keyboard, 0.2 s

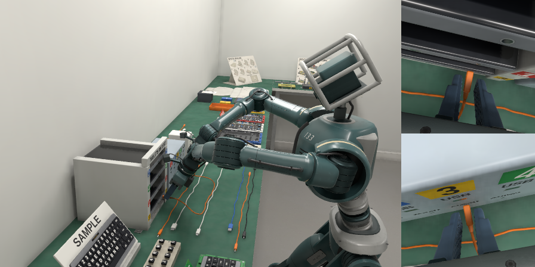R -54 662 1481, -50 86 10, 20 0 98, 18. L -97 667 1271, -50 86 11, 20 0 98, 18. Base. Camera 1544, 1 31 95, 100 -4 0

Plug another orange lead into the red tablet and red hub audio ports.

R> d15 r12 e2 L> d8 r8 s3 q1
